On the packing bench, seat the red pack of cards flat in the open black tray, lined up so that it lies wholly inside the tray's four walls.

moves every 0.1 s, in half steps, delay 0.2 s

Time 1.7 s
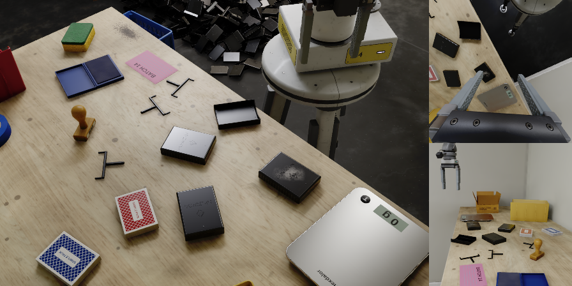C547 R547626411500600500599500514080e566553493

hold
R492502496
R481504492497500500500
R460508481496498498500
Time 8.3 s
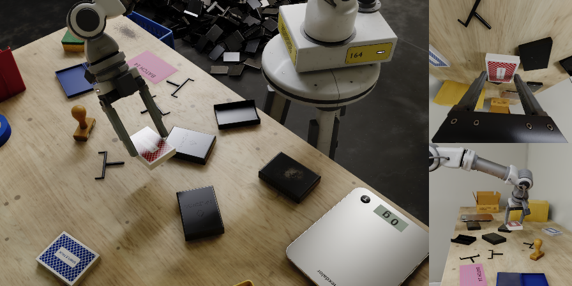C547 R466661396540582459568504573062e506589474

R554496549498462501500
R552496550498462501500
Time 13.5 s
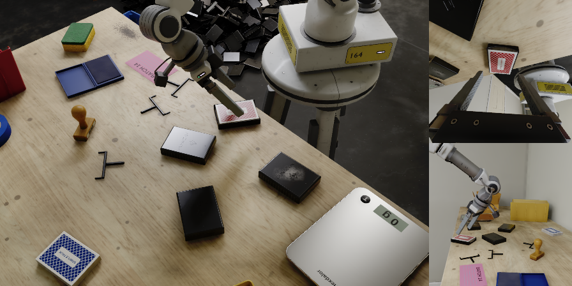C547 R505665432555583508484501599080e520572483

R486468498
hold
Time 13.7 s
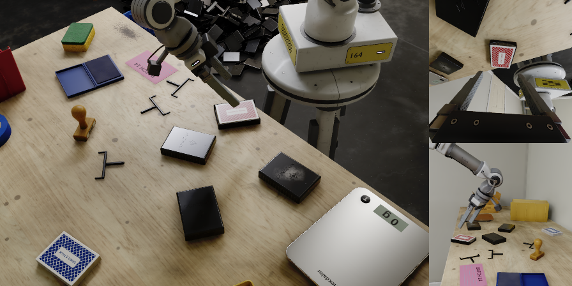C547 R503658431555583508484501599080e521571484

hold
R500500500
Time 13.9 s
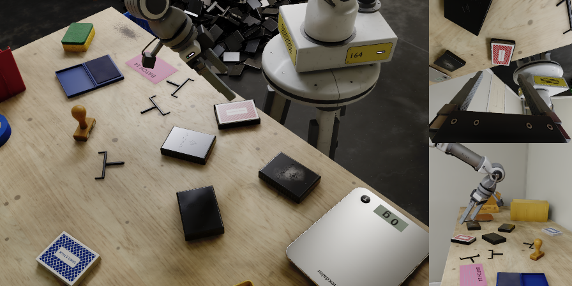C547 R502656431555583508484500599080e521571484

hold
hold
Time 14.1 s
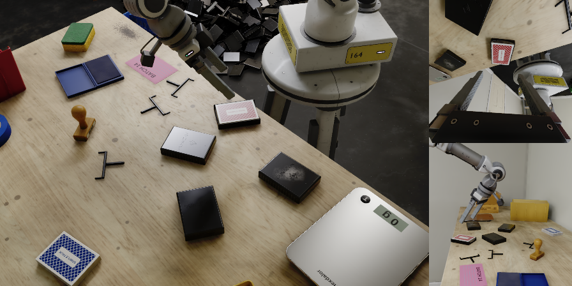C547 R502656431555583509484500599080e521571484

hold
hold
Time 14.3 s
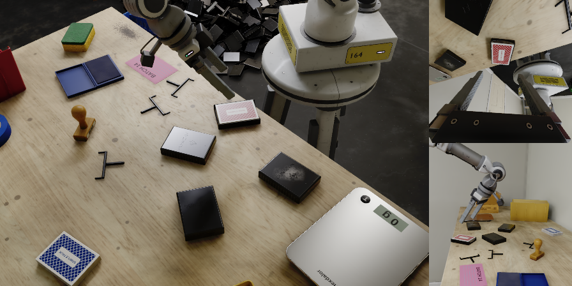C547 R502656431555583509484500599080e521571484

hold
hold
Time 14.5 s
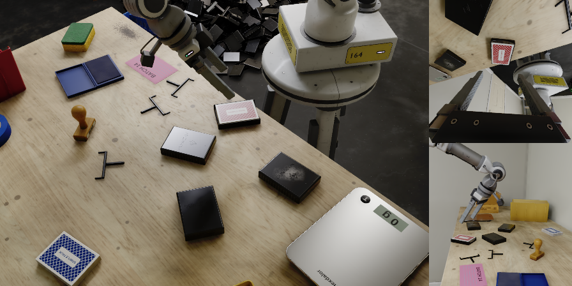C547 R502656431555583509484500599080e521571484

hold
hold
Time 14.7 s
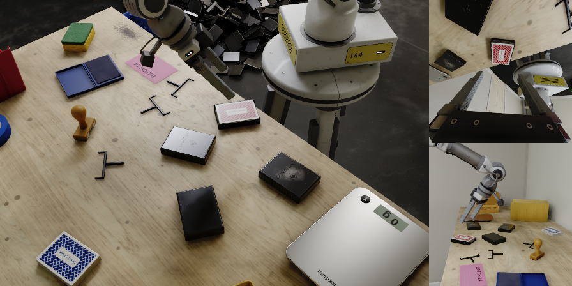C547 R502656431555583509484500599080e521571484

done
